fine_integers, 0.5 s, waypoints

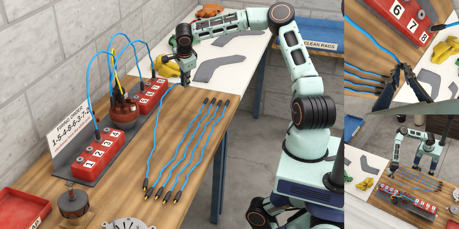R 565 -278 97, 12 -35 -93, 74 -60 32, 14. Base. Camera 52 1094 924, 32 -76 -56, -93 -38 -2
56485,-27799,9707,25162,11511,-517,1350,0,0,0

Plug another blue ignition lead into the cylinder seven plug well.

61695,-26193,12144,28406,6329,5006,28,-1,4,0
